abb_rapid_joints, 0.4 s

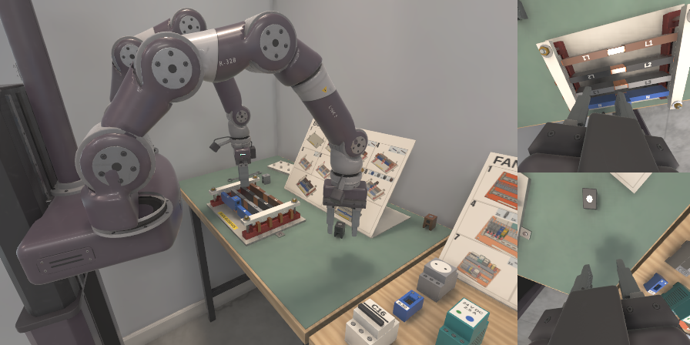R joints 0 38 30 76 0 36 -52, 508 -190 959, 0 0 -100, 79 -62 0, 46. L joints -1 18 38 106 2 19 -14, 380 179 975, 0 -1 -100, -23 -97 1, 45. Torso joints 807. Base. Camera 116 -666 1361, 33 87 -38, 93 -38 -6
T_ROB_R: MoveAbsJ [0.1,38.3,29.7,75.8,0.0,35.8,-52.1], vmax, fine, tool0;
T_ROB_R: g_MoveTo 45.8;
T_ROB_L: MoveAbsJ [-1.2,17.5,37.8,105.7,1.7,18.9,-13.8], vmax, fine, tool0;
T_ROB_L: g_MoveTo 45.5;
Set_torso [807.0];
Set_base [0.0,0.0,0.0];

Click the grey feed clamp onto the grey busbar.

T_ROB_R: MoveAbsJ [-7.7,47.2,25.3,66.2,0.0,40.9,-90.9], vmax, fine, tool0;
T_ROB_L: MoveAbsJ [9.7,30.2,30.9,88.9,0.4,29.8,-59.9], vmax, fine, tool0;
Set_base [-0.1,0.1,0.0];
